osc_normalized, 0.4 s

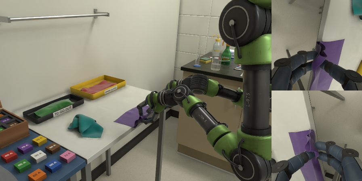R 462 -79 51, 53 0 -85, -85 10 -52, 0, tips 0 -8 141, 12 5 143, -12 7 144. L 463 108 51, 53 0 -85, 84 9 53, 0, tips 0 7 140, 12 -7 143, -12 -7 144. Base. Camera -14 890 549, 51 -77 -37, -83 -56 2

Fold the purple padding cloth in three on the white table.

[0.177, 0.001, 0.035, 0.002, 0.339, 0.003, 0.99, 0.000, 0.000, 0.000, 0.000, 0.000, 0.000, 0.000, 0.000, 0.000, 0.179, -0.002, 0.033, -0.002, 0.337, -0.005, 1.00, 0.000, 0.000, 0.000, 0.000, 0.000, 0.000, 0.000, 0.000, 0.000, 0.000, 0.000, 0.000]
